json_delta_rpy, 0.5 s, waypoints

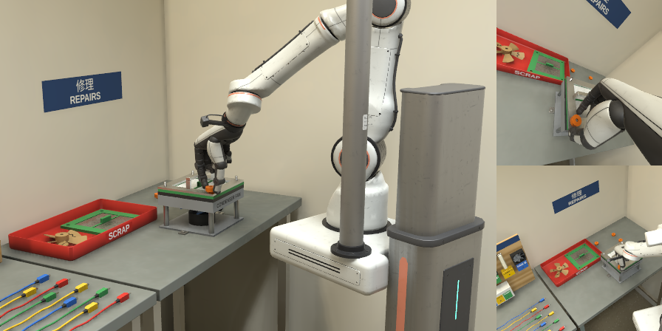R 452 160 146, 1 0 -100, 100 -8 1, 20, tips 21 38 177, 21 97 178, 9 62 105, -14 57 94, -30 55 84. Base. Camera -953 1188 605, 75 -62 -23, -64 -77 0

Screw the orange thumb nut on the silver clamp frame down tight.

{"arm": {"position": {"x": 0.2, "y": -0.2, "z": -0.1}, "grip": 0.07, "thumb": {"thumb_x": 0.2, "thumb_y": 7.6, "thumb_z": 0.0}, "index": {"index_x": 0.2, "index_y": -8.5, "index_z": 0.1}, "middle": {"middle_x": -0.1, "middle_y": 0.3, "middle_z": 0.3}, "ring": {"ring_x": -0.1, "ring_y": 0.0, "ring_z": -0.1}, "little": {"little_x": 0.4, "little_y": -0.1, "little_z": 0.0}}, "base": {"forward": 0.1, "left": 0.1, "turn_left": 0.0}}
